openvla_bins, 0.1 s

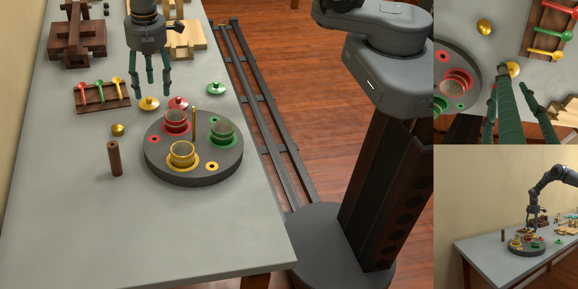R -175 -152 1175, -1 73 68, -95 -23 23, 70. Base. Camera 1647, 3 -73 -68

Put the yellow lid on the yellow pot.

126 129 134 128 128 128 140 128 128 128
